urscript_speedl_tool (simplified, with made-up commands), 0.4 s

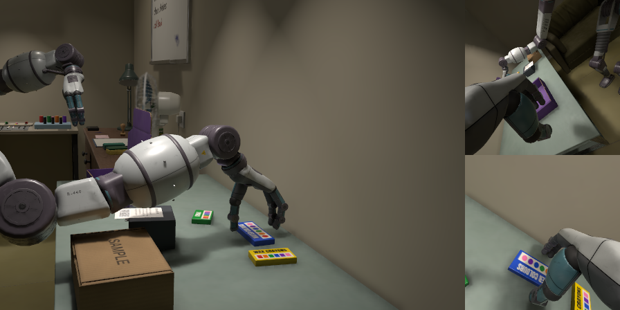R 73 376 1091, 0 100 1, 93 0 38, 92, tips 22 2 153, 30 114 155, 6 115 155. L -565 177 1574, 12 99 6, -41 0 91, 50, tips 21 -23 153, 29 -93 155, 6 -93 154. Base. Camera 416, 1 18 98, 100 -4 0

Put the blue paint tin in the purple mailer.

right: speedl(in_tool([0.003, 0.001, 0.017, 0.00, 0.00, 0.00]), a=5)
right: rq_move(85)
right: set_thumb([0.000, 0.013, 0.000])
right: set_index([0.000, -0.008, 0.000])
right: set_middle([0.000, -0.005, -0.001])
left: speedl(in_tool([0.000, 0.000, 0.000, 0.00, 0.00, 0.00]), a=5)
left: rq_move(148)
left: set_thumb([0.000, 0.000, 0.000])
left: set_index([0.000, 0.000, 0.000])
left: set_middle([0.000, 0.000, 0.000])
set_base([0.000, 0.000, 0.000])
